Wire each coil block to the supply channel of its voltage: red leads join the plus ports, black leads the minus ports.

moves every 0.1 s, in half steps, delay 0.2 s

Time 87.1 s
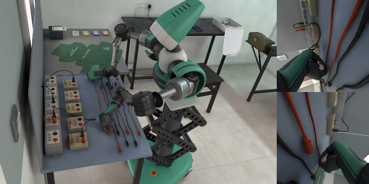C535 R453736621477560577404500471001t515534624i516557625m506543572r490540564l479539558e496670667 L492738497523560424596499528001t515465624i516443625m507457573r490460565l479461559e529666470

Rt501511497m500500497r500500497 Lm500500497r500500497l501499497
R500482500494502500500m500500497r500500497l500500498 L500482500506500502500i501504499m500500497
R498458499485506502500m500500497r500500497l500500498 L498458499515498506500t501494498i501506498m500500497r500499498
R494430498476510504500 L495428503522496510500t500496499i500505499l500499499e530448469
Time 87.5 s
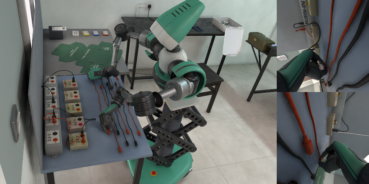C535 R453736621478561576404500472000t515535624i517557626m506544569r490540561l479539555e497670668 L492737497523561424596499528001t515465624i516442625m507457569r491460561l479460555e529666470

R489416495469514506500t502510497m500500497r500501497l500501498 L491414508527494514500m500499498r499499499e534432470
R478408490465516507500 L482404520533494516500e530422484
R470406483463516506500m500500497l500501498 L475402530535494516500e529432487
R459406476461516505500 L466402540535494516500e520450495
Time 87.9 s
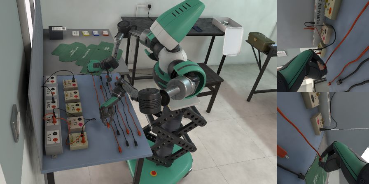C535 R451720619481575564402491481001t515535624i517557626m507544566r490540558l479540552e501665673 L490721500519576438595502532002t515466624i516442626m507456566r490459560l479459554e536654464

R451406469463516506500m500501498r500501499l500501499 L457404548533494516500e510464501
R448418464463518506500 L452416553533494516500
R445432461463516506500 L448430558533494516500
R443456461461516505500r499502499l500501500 L446454557534494518500
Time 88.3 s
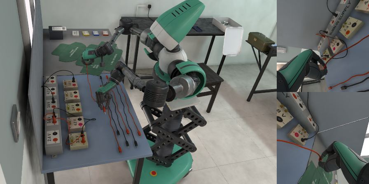C535 R442703612484588544401484496001t515535624i517557626m507545563r490541557l478541551e501660673 L481703510512590458593505537002t515466624i516442626m507456566r490459560l479459554e538645464

R442474463463516506500 L446472559534494518500
R444488463463516506500e483496479 L448488558535494516500t501494498i501505498
R445494461463516506500 L448494558533494516500t501495498
R445496461460516507500 L448500558532494518500t501494498r500499499
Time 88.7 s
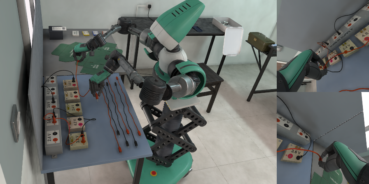C535 R430697604485597521402482512001t515535624i517557626m507545563r490543556l478542551e497659668 L470697523503598481590506542002t515465624i516442625m507456566r490459560l479459554e534646468

R445500461460516507500 L447500560534494518500t501493498i501507498m500500499r500499498l500500499
R444500463462516508500 L446500559534494518500t501492498i501508498m500500498l500499498
R445500461463516506500 L446500557534492518500t501491497i501509497r500499498
R446504462463516506500 L448506558534492518500t501490497i502510496m500500498r500499498l500499498
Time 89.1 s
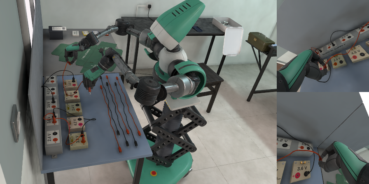C535 R418696595481598497406483528001t515535624i517557626m507545563r490543556l478542551e494660663 L458696536492600505588505548001t515465624i516442625m507455565r490458558l478459553e529651472

R446508462460516507500e484512475 L448514558534494518500
R448516464460516507500e489514480 L451526555534494518500
R453520468462516508500 L454536551534494518500
R460528472463516506500 L461546541532494518500
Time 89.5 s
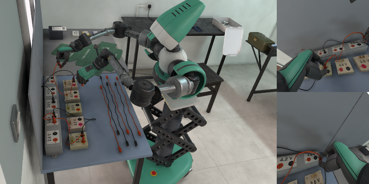C535 R407698586476593473410489542001t515535624i517557626m507545563r490543556l478542551e490663658 L447699548480594527585503553001t515465624i517443625m507455564r490457556l478458551e525658476

R469534479463516506500 L470558533532494518500
R479542486469514506500 L479570521527494516500e502556499
R488546490478510504500 L486578513519496512500e504552499
R493544494487506502500 L492574506512498508500i501509497m500499499r500499499e504544501
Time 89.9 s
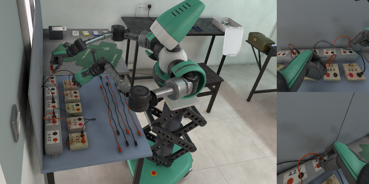C535 R399704581468583455416497554001t515535624i517557626m507545563r490543556l478542551e489669656 L440710557468583545582500557001t515465624i517443625m507455564r490457556l478458551e524668478

R497536497t503510497 L498562501t501494499i500505499e503536503
R500522500498500501500 L502542501t501496499i500503499m500500501r500500501l501501501e501522502
Lm500501502r500501502l501501502
R501500502 Lm500501503r500501502
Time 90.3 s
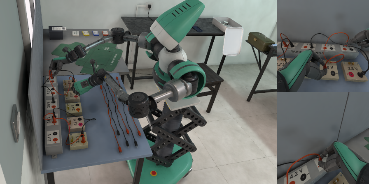C535 R398712580466580450417499556001t516535624i517557626m507545563r490543556l478542551e490672656 L439722558465579550582500558002t515465624i516442625m507455563r490457556l478458551e524676478

Lr500501502
hold
L501500498
R501502504 L499502498
R500502506501500502500
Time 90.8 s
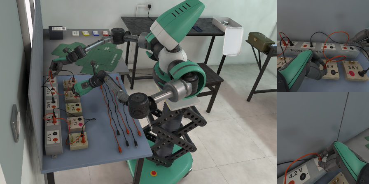C535 R398712580466580450417499556001t516535624i517557626m507545563r490543556l478542551e490673656 L439723558465579550582500558002t515465624i516442625m507456566r490458559l479459553e524676478

R501502504 L500502500
R502502501 L500502500
R502504501 L500506500
R500508500 L500508500
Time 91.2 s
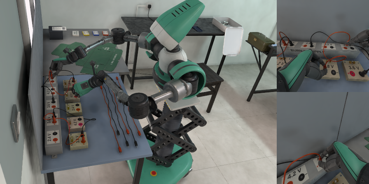C535 R398713581465580451417498556001t516535624i517557626m507545563r490543556l478542551e490673657 L439723558465580550582500558002t515465624i516442625m507456566r490458559l479459553e525676478

R500514500t500511497i501488496 L502512501
R501516498 L502514501
hold
L500506500i500505499m500500501l500500501
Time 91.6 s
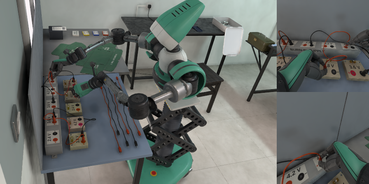C535 R398715581465580451417498556001t515535624i516557625m507545563r490543556l478542551e490674656 L439725558465579550582500558001t516465624i516442625m507456566r490458559l479459553e525677478

Lt500495499i501506499
Lt500493498i501507498m500500499r500500499l500500499
Lt500492498i501508497r499499498
Rt501513496i502487495 Lt500491497i501509497m500500498
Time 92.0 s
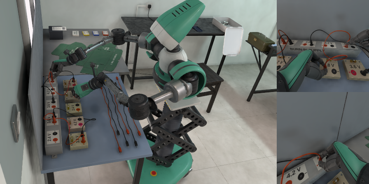C535 R398715581465579450417498556001t515535624i516556625m507545563r490543556l478542551e490674656 L439726557465579550582500558001t516465624i516442626m507456566r490458559l478459553e525678478

Rt502523491i504478490m500500501r500500501l501499501 Lt501481493i503518493
R500506500t504534483i507467481 Lt503469486i506529485
R500508500t504536482i507465480 L499504502t504466483i507533481
R500510500i507465479r500500499l500500499 L499508502t504466483i507534481m499499499r500500499l500499499
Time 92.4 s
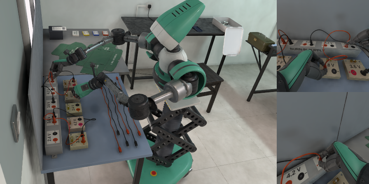C535 R398715581465579451417498556000t515536624i517556625m507545564r490543557l478541552e490674656 L439726557465579550582500558000t516464624i516443625m507456565r489458557l478459552e525678478

R499514502m500500499 L500512500
R499520502 L498516499m500500499r500499499
R499522502t505536482e499500498 L498520499i507534480m500500499
R500528500 L498526499
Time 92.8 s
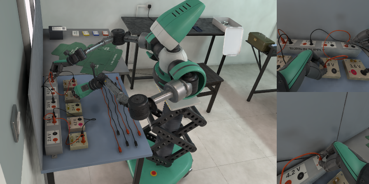C535 R398716581465579450417498556000t515536624i516556625m507545563r490543556l478541551e490675656 L439727558465579550582500558000t516463624i516443625m506455564r490457556l478458551e525678478

R498530499 L498528499
R498532499 L498528499
R496528501
R498526501
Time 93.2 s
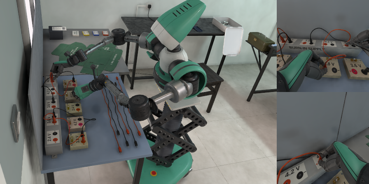C535 R399718581464579450417497556000t516536624i516556625m507545563r490543556l478541551e490675656 L440729558464579550582501558000t517463624i516443625m506455563r490457556l478458551e525680478

L496526499
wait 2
R498518499 L496516499
R498510499 L496508501
R498502499 L498498501e498490501
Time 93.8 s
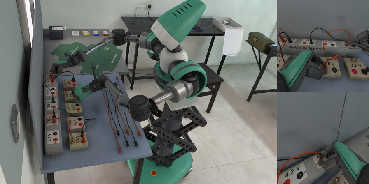C535 R399718581464579450417497556000t516536624i516556625m507545563r490543556l478541551e490675656 L440729558464579550582501557000t517463624i517443625m506455563r490457556l478458551e525680478

R498496499 L498492501e498488501
L498492501e498490501
Lt504469484i506531483r500500499l500500499
Lt505467483i507532482
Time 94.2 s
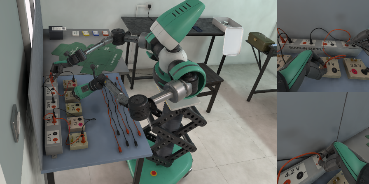C535 R398717581465580451417498556000t515536624i516556625m507545563r490543556l478541551e490674656 L439728558465580550582499558000t515463624i516443625m506455563r490457556l478458551e525678478

Lt505466482i507534480
L500494500
hold
hold
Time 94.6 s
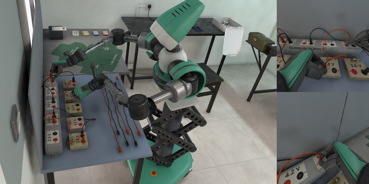C535 R398717581465580451417498556000t515536624i516556625m507545563r490543556l478541551e490674656 L439728558465580550582499558000t515463624i516443625m506455563r490457555l478458550e525678479

R501498502
hold
hold
L502498501
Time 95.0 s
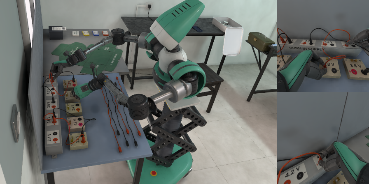C535 R398717581465580451417498556000t515536624i516556625m507545563r490543556l478541551e490674656 L439728558465580550582499558000t515463624i516443625m506455563r490457555l478458550e525678479

hold
Lt507466482i507533481
hold
Rt505534483i507466481 Lt504478491i504522490
Rt503522491i504479490m500499503r500499502l501499503 Lt500496499i501504499
Rt501503498i500498498m500499507r500498506 Lt500501500i500499500
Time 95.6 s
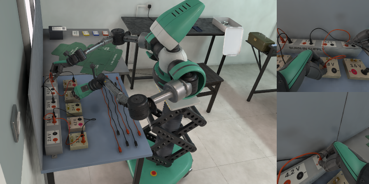C535 R398717581465580451417498556000t515536624i516556625m507545563r490543556l478541551e490674656 L439728558465580550582500558000t515464624i516443625m506455563r490457555l478458550e525678479

Rt500494501i499508500r500498509l501498507 Lt500501500i500499500
Rt500493501i498509500 Lt500501499i500499499
Rt500494501i499508501m500500502r500500504 Lt500502499i499498499
Rt500497500i499503500m500500502r500500502l500500502 Lt500505500i499495500m500501503r500502502l501501502
Rt501500500 Li499495500r500501503l500501503
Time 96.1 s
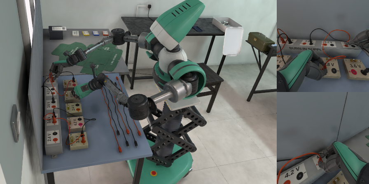C535 R398717581465580451417498556009t515530625i515564625m507544570r490540565l479539558e490674656 L439727558465579550582500558004t515466624i516440625m506455563r490457555l478458550e525678479

Rt500501500i500499500m499500502 Lm500501507r500502507l501502506
Rm499500502 Li500499500m500500505l500501503
Rm500500502 Lm500500503r500501503l501502503
Rm500500502 Lm500500502r500500502l501501503
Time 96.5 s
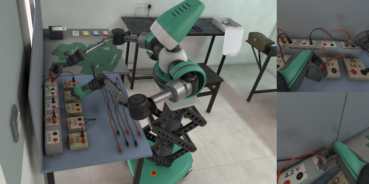C535 R398717581465580451417498556010t515529625i515565625m506544572r490540566l479539559e490674656 L439728558465579550582500558010t515471624i515435625m506456568r490459561l478460555e525678479

Lm500500502r500500502
Lm500500502r500500502
Lm500500502r500500502l500500502
R500496500 L500496500m500500502r500500502
R500484500e507512498 L500484500m500500502e512522501
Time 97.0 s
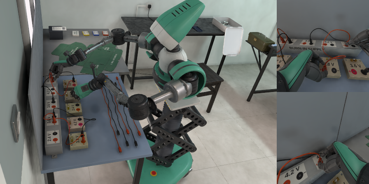C535 R398717581465580451417498556010t515529625i515565626m506543574r490540566l479539559e490674656 L439728558465580550582500558010t515471624i515435625m507456572r490460565l479461559e525678479

R502468501499500502500e512514495 L501468498m500500502e523534507
R504456501e517504490 L502456499e531530515
R504446501e518494487 L502448499499500502500e531514521
R502438501e518488482 L502442501e530504525
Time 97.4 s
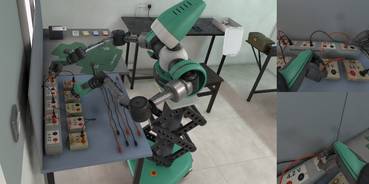C535 R398711581465579451417498556010t515529625i515565626m506543574r490540566l479539559e492675656 L439722558465579550582500558010t515471624i515435625m507457574r490460566l478461560e528683480

R500448500e515482484 L502450501e527494522
R498456499e513478485 L500458500e523486521
R500460500e513476485 L501462498e521484521
R500458500e515474485 L500458500e519480520
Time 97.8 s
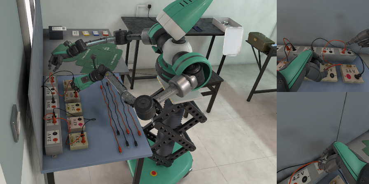C535 R399700581465579451417498556010t515529625i515565626m506543574r490540566l479539559e495672652 L439711558465579550582501558010t515471624i515435625m507457574r490460566l478461560e534682484

R500458500e513474485 L502458501e519478522
R500460500e513474485 L502458501e519478522
R500458500e513474483 L502458501e518480524
R500458500e513474483 L500458500e518478526
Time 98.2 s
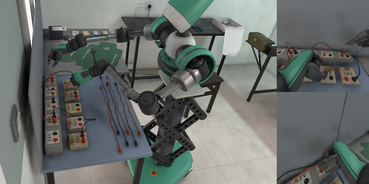C535 R399691581465579451417498556010t515529625i515565626m506543574r490540566l479539559e498666649 L439702558464579550582501558010t515471624i515435625m507457574r490460566l478461560e537677489

R500458500e514474481 L500460500501500498500e518478526
R500460500e514476479 L500462500e519480528
R500464500e515480477 L502464501e520484533
R501472498e515482475 L502470501e522486533
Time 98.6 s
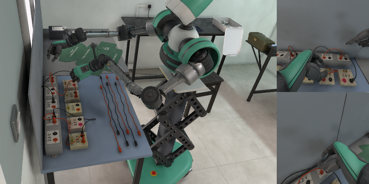C535 R398683581465580451417498556010t515529625i515565626m506543574r490540566l479539559e501661646 L439693558465579550582500558010t515471624i515435625m507457574r490460566l478461560e541673494

R500484500500502500500e515496475 L500484500e522498533
Re510508480 L500496500e515510529
hold
R500500500
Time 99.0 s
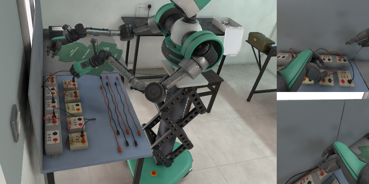C535 R399679581465580451417498556010t515529625i515565626m506543574r490540566l479539559e504660641 L439689558465579550582500558010t515471624i515435625m507457574r490460566l478461560e545672500

R500496500500500500500
R500496500
hold
R508496500506496500500 L509496492495500496500
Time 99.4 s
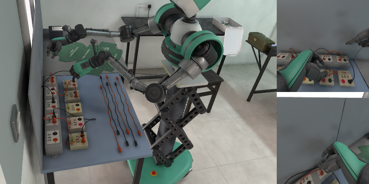C535 R398680581465580451417498556010t515529625i515565626m506543574r490540566l479539559e504660641 L439690558465579550582500558010t515471624i515435625m507457574r490460566l478461560e545673501

R516496501516494496500 L516496482486502492500
R526496503526490495500 L525496470478504490500
R537494502533486495500 L532494459473506486500
R549496504535486495500 L545496444469506485500
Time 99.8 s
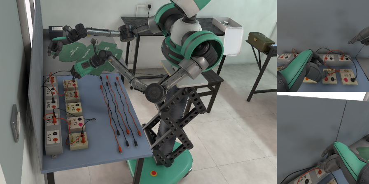C535 R401679582468585458415494552010t515529625i515565626m506543574r490540566l479539559e503659641 L442690554469585543582501557010t515471624i515435625m507457574r490460566l478461560e545672499

R559496504535486493500 L557494431467508484500
R567498507535486493500 L564496421469506485500
R571496508535484493500 L567496417470506483500e526484437
R573498508535484493500 L568498415470506483500
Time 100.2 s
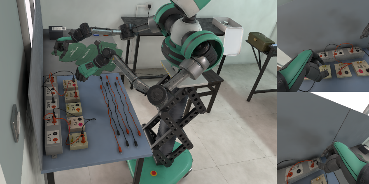C535 R413679583475594477410486541010t515529625i515565626m506543574r490540566l479539559e504659645 L453689540479595525585505552010t515471624i515435625m507457574r490460566l478461560e548670489

R573498508535486493500 L569496414470506483500
R573500508535486493500 L568498415470506483500
R573498508533486493500 L568498415469506485500
R573500508533486493500e501488517 L568498415469506485500
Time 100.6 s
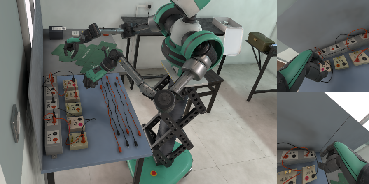C535 R428679586480598498406481528010t515529625i515565626m506543574r490540566l479539559e505658650 L467689522491599504588506548010t515471624i515435625m507457574r490460566l478461560e555667477

R573498508535486493500 L568498414470506483500
R573498506535486493500 L568500415470506483500e549468445
R575502507535486493500 L568502415470506483500e553468446
R573510508535486493500 L568508415469506485500e556468451
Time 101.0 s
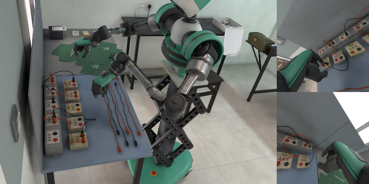C535 R442679588483597520403480514010t515529625i515565626m506543574r490540566l479539559e506656653 L481689504501599483590507542010t515471624i515435625m507457574r490460566l478461560e565662466

R573518508535486493500 L567516417469506485500e560470457
R571532508533486493500 L567526419469506485500e563470462
R569546507533486493500 L564536423469504485500e561472470
R563566506536486492500e502506494 L558554429470504483500
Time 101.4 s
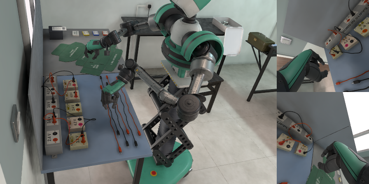C535 R457683591484590541402483499010t515529625i515565626m506543574r490540566l479539559e506657654 L495692486509592462593506537010t515471624i515435625m507457574r490460566l478461560e577655457

R555580503536486492500e487484488 L549566439470506483500
R541596501535486493500e485488481 L537580452469506485500
R529606502535486495500e493510473 L526588466469506485500
R519610499533486493500e504530466 L516590482471506485500
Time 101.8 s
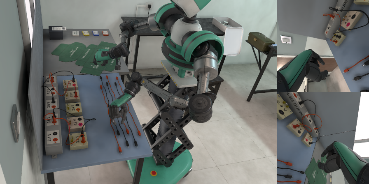C535 R468698592483578560402489486010t515529625i515565626m506543574r490540566l479539559e505656652 L506705473517580443595503532010t515471624i515435625m507457574r490460566l478461560e586653454

R511606499531486492500e507534460 L509588492471506485500
R507596498526488495500e507530460 L502578499474504488500
R505586497522490496500 L501572502480504490500
R502570499513494498500 L499558502487502494500
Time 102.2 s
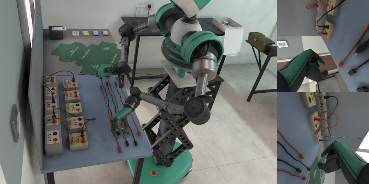C535 R471719593480564574403498475010t515529625i515565626m506543574r490540566l479539559e506662644 L508722470521566428596500528010t515471624i515435625m507457574r490460566l478461560e583661459

R500556500 L499546502
R500534500 L500526500
hold
L500500500
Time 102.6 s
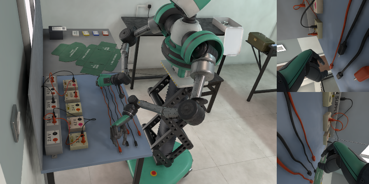C535 R471730593479559578404501473010t515529625i515565626m506543574r490540566l479539559e508667640 L508732470523561424596499528010t515471624i515435625m507457574r490460566l478461560e580666463

hold
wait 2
R496512499 L500512500
R492524498 L499524498
R494526498 L500528500
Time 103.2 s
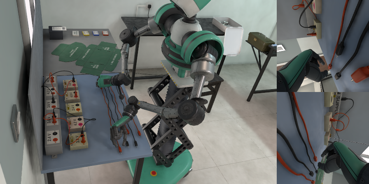C535 R471731593478559577404500473010t515529625i515565626m506543574r490540566l479539559e508667639 L508732470522561424596499528010t515471624i515435625m507457574r490460566l478461560e581667463

R498518499t500504500i500497500 L500520500t501499500i500502500
R500510500t500506500i500494500 L499512502t500496500i500504500
R500504500t500506500 L500506500
R500502500t500506500i501494500 Li500504500
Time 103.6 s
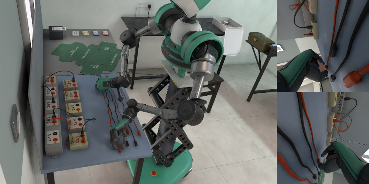C535 R470735593478559578404500473007t515531625i515563626m506543574r490540566l479539559e509669638 L508737470522561424596499528009t515471624i515436625m507457574r490460566l478461560e580668464

R500504500t500506500i501494500 L502502501t500497500i500504500
Rt501504498i501496498 Li500504500
R500504500t501508497i501492497m500500498r500500498l500500499 Lt500497500i500504500
Rt502512495i502488495m500500497r500500497l501500497 L500500500t501500500i500502499
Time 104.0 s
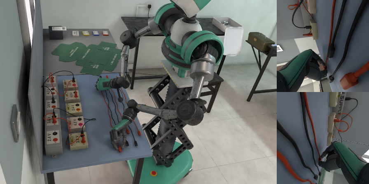C535 R470736592478559578404500473001t514535625i516559627m506543574r490540566l479539559e509669638 L508737470522561424596499528003t515467624i516441625m507456574r490460566l478461560e580669465

Rm500500497 Lt501496499i501506498m500500499r500500499l501499499
Rt503512496m500500497r500500497l501501497 Lt501495499m500500497r500500497l501500497
Rm500500497r500500497 Lt501496499i501504499l501500497
Rm500500497l500500498 Lt501495499i501504499m500500497r500500497
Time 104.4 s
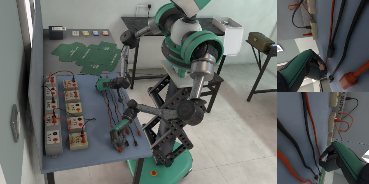C535 R470736593478559578404500473000t514536624i516558625m506544571r490540563l479539557e509669638 L508737470522561424596499528002t515466624i516442625m507456574r490460566l479461559e580669465

R500488500494500498500m500500497r500500497l500500498 L500486500503500503500t500495499m500500497r500500497l500500498
R500464500487498494500 L498462499510498507500i501505499m500500497
R495436503480496490500m500500497r500501497l500501498e485462552 L491434502519494512500t500496499m500500497r500499498l500499498
R491416504473494486500e485450566 L481416507527492516500
